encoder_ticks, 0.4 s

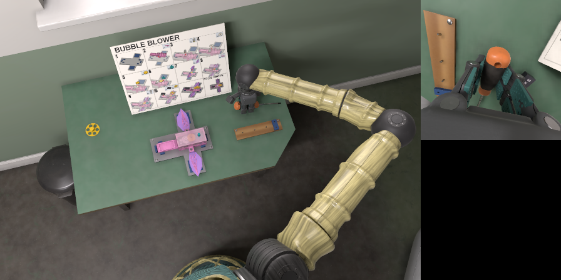R joints 120 84 45 110 86 77 -37, 584 -585 789, -2 -5 -100, 89 -45 0, 31. Torso joints 580. Base. Camera 155 -78 2141, 28 -21 -94, -61 -79 0
3411,3002,2565,3298,3024,2929,1622,31,580,0,0,2048

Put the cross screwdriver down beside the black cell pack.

3399,3007,2558,3293,3033,2884,1611,29,580,0,0,2048
